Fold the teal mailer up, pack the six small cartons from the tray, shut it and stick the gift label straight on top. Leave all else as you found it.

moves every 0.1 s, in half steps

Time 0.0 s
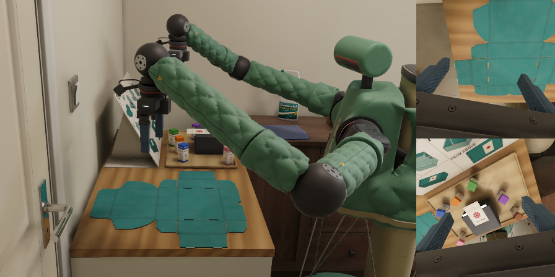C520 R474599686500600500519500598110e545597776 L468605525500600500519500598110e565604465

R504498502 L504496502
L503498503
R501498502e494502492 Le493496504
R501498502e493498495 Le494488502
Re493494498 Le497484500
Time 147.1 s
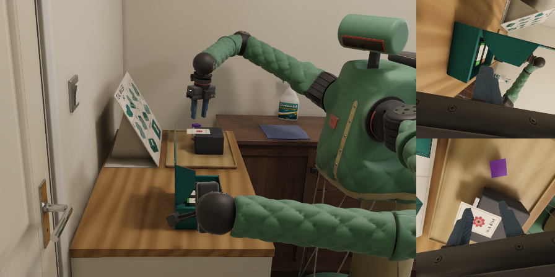C520 R496632682494600502579503561042e547571796 L499633500483537591493407536000e635614441

R489500596495520488500
R493512572496514493500
R496532542499508496500
R499536517
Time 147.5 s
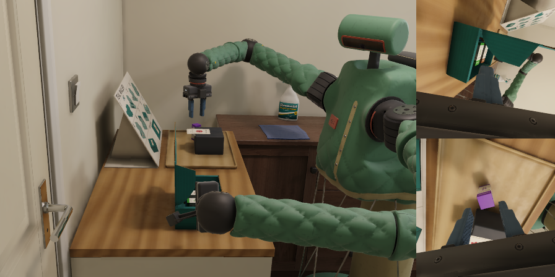C520 R495637696500600500584500554042e557581805 L499633500483537591493407536000e635615441

hold
R503502500500500500500
hold
hold
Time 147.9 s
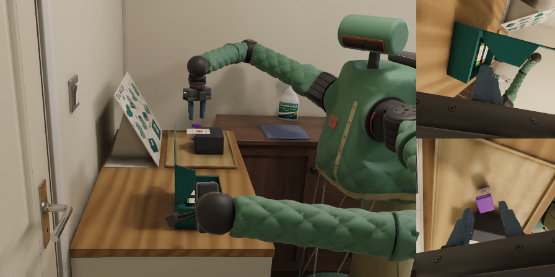C520 R495638696500600500584500553042e558582806 L499633500483537591493407536000e635614441

hold
R500498500
hold
R502498499
hold
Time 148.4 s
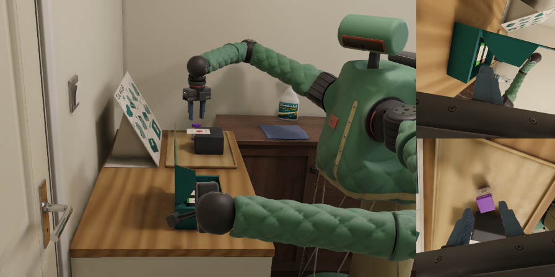C520 R494639695500600500584500554042e557582805 L499633500483537591493407536000e635614441

hold
hold
R501508502
R501520502500498500500
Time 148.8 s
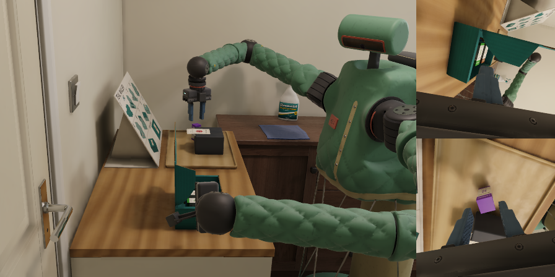C520 R494640695500600500584500554042e557582805 L499633500483537591493407536000e635614441

R501532502500496500500
R501538502498496501500e490504495
R501534502e492502496
R501526502500498500500e488498492
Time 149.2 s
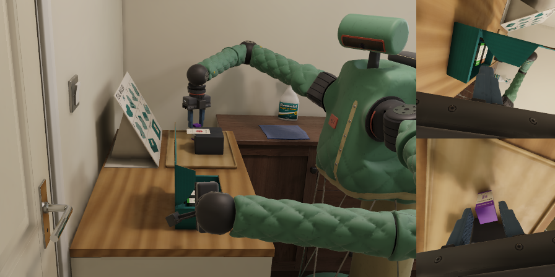C520 R494647695500600500583500556042e557584805 L499633500483537591493407536000e635614441

R501514502
hold
hold
hold
R504498502500500500485 L501496502500500500532
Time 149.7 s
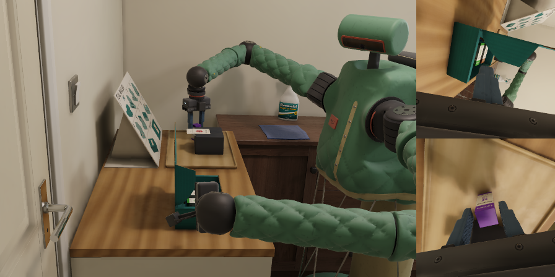C520 R494649695500600500583500556042e557584805 L499633500483537591493407536000e635615441

hold
hold
L503498500
R500492500 L504498502498500501500
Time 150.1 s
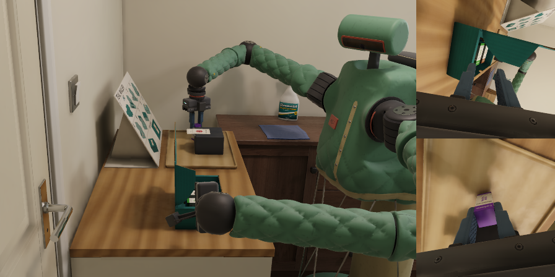C520 R494649695500600500583500556028e557584805 L499633500484537591493407536032e635615441

R500472500 L505498506491500502500
R501446502 L505500509483498501500
R503416503 L506500510479498502500
R503398497e492470491 L508500509477498504500
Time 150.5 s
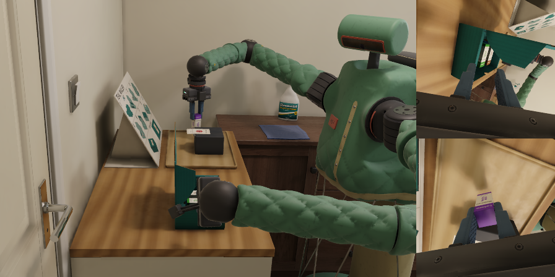C520 R494635695500600500583500556028e557582805 L500633502482548586494412548032e636613441

R503410479501496504500e480458480 L508502509477498504500
R504434455504490507500e463450466 L505502509479498502500
R505464425505484509500e442444447 L505502509479498502500
R507488403508480512500e425438427 L506500508480498504500
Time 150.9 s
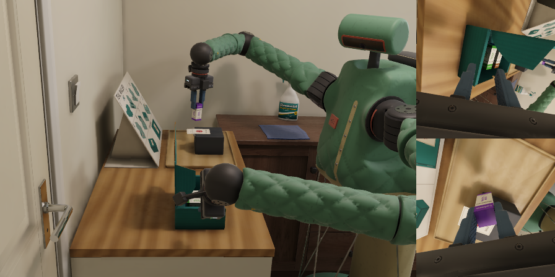C520 R495624683494600503577503563028e551572799 L501634504479561577495421561032e637609441

R509500396507480515500e423444421 L506500508478498505500
R509502393507478515500e421444410 L508500509477498504500
R510502392507476515500e421446404 L509498511479498502500
R509500393506478516500e426452400 L508500509479498502500
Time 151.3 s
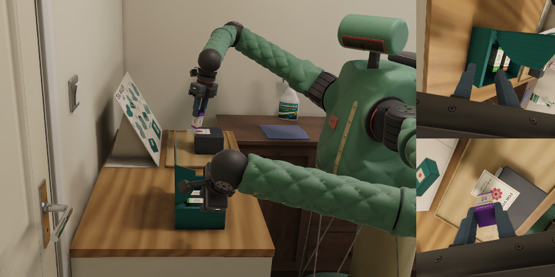C520 R497625659482598507565506576028e536559781 L502635505477572566496432573032e638607440

R509500393504478515500e431454393 L506500510479498502500
R508500391504478515500e433456387 L508498512477500504500
R507500394507478515500e437462385 L506498510477500504500
R509500393507476515500e442466379 L506496510479498502500
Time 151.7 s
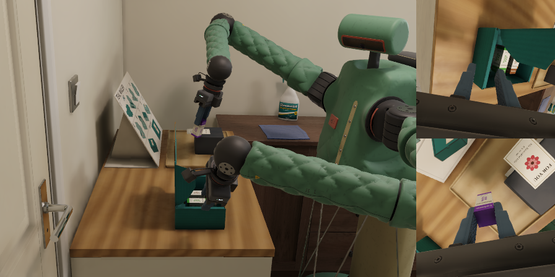C520 R498625638472596508553508585028e522549758 L503636507475580554497443582032e638604440

R508502391506476516500e448470376 L506498510479498502500
R506500393506478516500e455474376 L508498509480498504500
R508500391506478516500e460478372 L506498510478498505500
R509498393506478516500e468482375 L506498508479498502500
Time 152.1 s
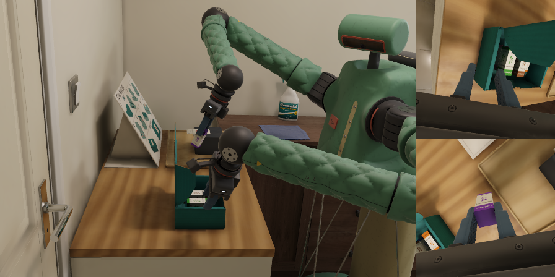C520 R500626611458590507534508594028e513541731 L504636509472588539497459591032e637602441

R509498393507476515500e473484376 L506496510479498502500
R507500394506478513500e479490376 L506496510479498502500
R508500391504478515500e483492375 L508496512477498504500
R509500390506476516500 L506496510477498504500
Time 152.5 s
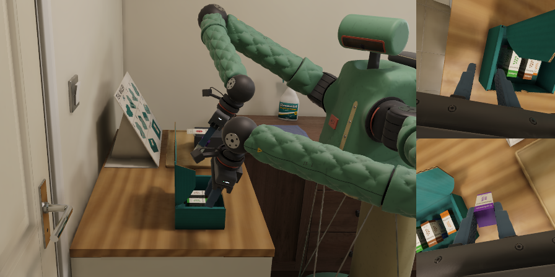C520 R501627586448585504517506598028e510537705 L505636510469592523496474597032e635600441

R509498390507476515500 L506498510480498504500
R509498393507478515500 L505498509481500503500
R506502395506478516500e502504385 L505498509483500501500
R501510405504480515500e504510397 L505498512483498501500
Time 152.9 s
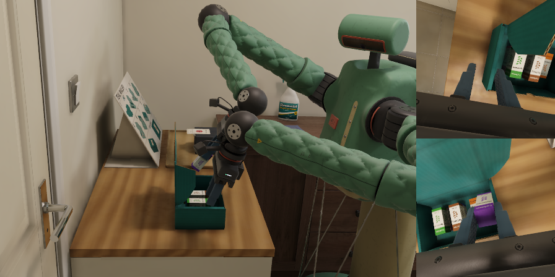C520 R502628565439579500502502600028e510536680 L506637511468594512496486599032e632598441

R485528436502486509500e496526427 L506502513481498503500
R470548468501492504500 L504506517481498503500
R463560490500496503500 L503520529486500502500
R466560500 L500534534491500502500
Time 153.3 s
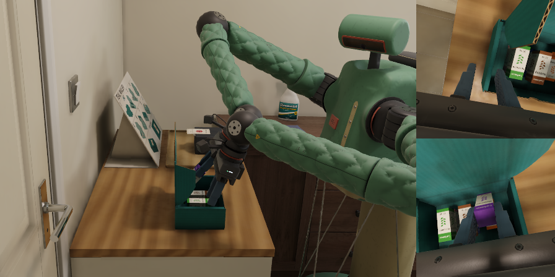C520 R496639555436577497495500600028e509541669 L507641516466594499495499600032e628598442

R493544504 L501534523
R520526502 L502524509e490508503
R534522503 L504522502e496506501
R529528504 L504520502
